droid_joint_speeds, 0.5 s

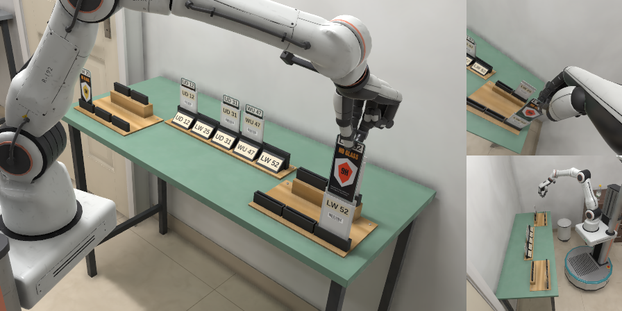R joints 74 21 83 25 66 -92, 376 -582 285, 10 -3 -99, 94 -32 10, 0, tips 22 60 176, 33 75 178, 11 76 177, -13 58 83, -29 54 77. Torso joints 492. Base. Camera -580 -690 770, 81 32 -50, 39 -92 5

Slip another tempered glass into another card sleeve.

[0.00, 0.04, 0.13, 0.13, -0.15, -0.11, 1.00, 0.000, 0.000, 0.000, 0.000, 0.000, 0.000, 0.000, 0.000, 0.000, 0.000, 0.000, 0.000, 0.000, 0.000, 0.000, 0.000, 0.000, 0.000, 0.000]
